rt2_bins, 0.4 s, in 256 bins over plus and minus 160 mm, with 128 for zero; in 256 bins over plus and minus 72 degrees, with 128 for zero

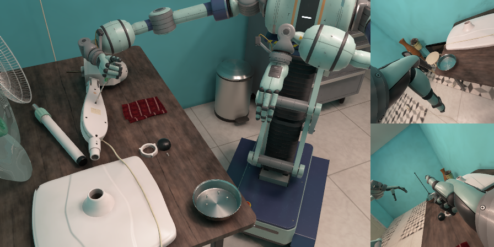R 456 -549 219, -20 93 -32, 94 27 19, 0, tips 68 94 80, 22 39 60, 5 38 58, -12 34 51. L 516 -40 253, 0 0 -100, -100 0 0, 96, tips 15 12 123, 21 -106 124, 4 -106 125, -13 -107 122. Camera 1496 97 982, -71 -29 -64, -38 93 0

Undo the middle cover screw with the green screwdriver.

0 130 126 141 129 127 124 255 128 128 128 128 128 128 128 128 128 128 128 128 128 128 128 128 128 128 0 128 128 128 128 128 128 128 128 128 128 128 128
